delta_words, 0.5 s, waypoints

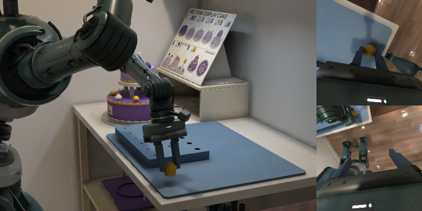R -102 182 1152, 0 100 0, 36 0 -93, 110. L 27 505 1271, 14 97 -22, -87 1 -50, 33. Base. Camera 557, 0 26 97, 100 1 0

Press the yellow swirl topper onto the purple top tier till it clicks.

R away 1 L left 25 up 77 away 170 ccw 22 close 33
